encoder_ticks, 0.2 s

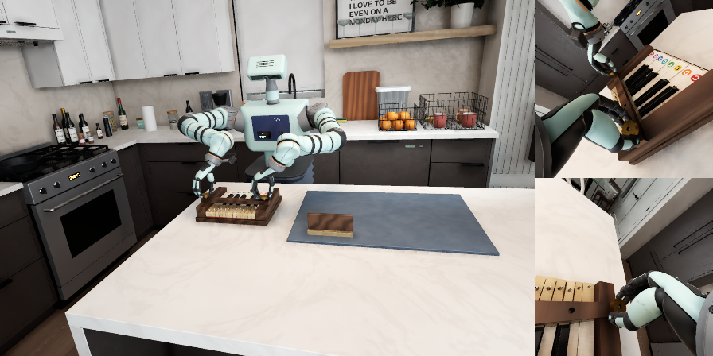R joints 95 36 -83 77 95 -108 136, 617 -115 1000, 0 0 -100, 77 -64 0, 22, tips 14 22 104, 20 57 105, 5 57 105. L joints 77 38 -49 59 125 -89 -23, 612 112 1001, -1 0 -100, -19 98 0, 22, tips 13 -21 105, 20 -56 105, 5 -56 106. Torso joints 261. Base. Camera 1672 481 1450, -90 -30 -33, -29 95 -8
3132,2461,1108,2924,3124,816,3601,22,14,22,104,20,57,105,5,57,105,2927,2484,1493,2717,3473,1038,1781,22,13,-21,105,20,-56,105,5,-56,106,261,0,0,2048

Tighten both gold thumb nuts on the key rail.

3072,2541,1174,3020,2995,990,3290,25,13,21,104,20,60,105,5,60,105,2910,2561,1432,2894,3279,1214,2098,24,14,-19,105,20,-58,105,5,-57,106,261,0,0,2048
